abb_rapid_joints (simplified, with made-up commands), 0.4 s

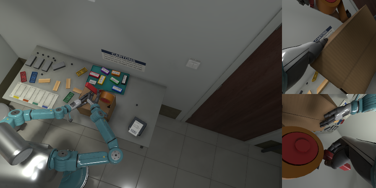R joints 52 79 -48 123 48 -26 -75, 556 -314 374, 99 -14 -3, 11 88 -47, 16, tips 8 30 123, 21 59 124, 4 62 126. L joints 60 -2 -85 74 -3 -45 69, 526 -180 135, 37 -27 -89, -74 50 -46, 30, tips 55 -104 74, 27 -143 97, 5 -154 102. Torso joints 349. Base. Camera -32 -604 1758, 41 -2 -91, 13 -99 8
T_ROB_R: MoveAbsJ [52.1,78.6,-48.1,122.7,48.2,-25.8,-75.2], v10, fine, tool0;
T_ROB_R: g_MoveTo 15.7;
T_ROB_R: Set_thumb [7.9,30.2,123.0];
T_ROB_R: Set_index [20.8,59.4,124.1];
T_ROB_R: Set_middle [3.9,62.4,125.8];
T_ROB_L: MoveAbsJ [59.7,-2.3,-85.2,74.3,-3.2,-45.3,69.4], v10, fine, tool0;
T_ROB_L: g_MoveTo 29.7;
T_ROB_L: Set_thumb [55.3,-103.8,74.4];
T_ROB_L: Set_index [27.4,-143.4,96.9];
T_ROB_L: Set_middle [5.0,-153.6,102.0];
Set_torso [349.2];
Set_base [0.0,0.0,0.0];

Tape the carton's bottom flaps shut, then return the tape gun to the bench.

T_ROB_R: MoveAbsJ [41.9,78.4,-41.7,121.3,36.9,-15.0,-57.0], v150, fine, tool0;
T_ROB_R: g_MoveTo 0.5;
T_ROB_R: Set_thumb [15.8,56.3,113.8];
T_ROB_R: Set_index [20.0,43.3,117.0];
T_ROB_R: Set_middle [4.9,50.3,119.7];
T_ROB_L: MoveAbsJ [59.6,-3.2,-86.0,72.2,-2.2,-45.2,68.7], v30, fine, tool0;
T_ROB_L: g_MoveTo 25.8;
T_ROB_L: Set_thumb [55.8,-103.3,75.4];
T_ROB_L: Set_index [26.9,-140.4,100.5];
T_ROB_L: Set_middle [4.9,-148.4,107.4];
Set_base [0.0,-0.1,0.0];
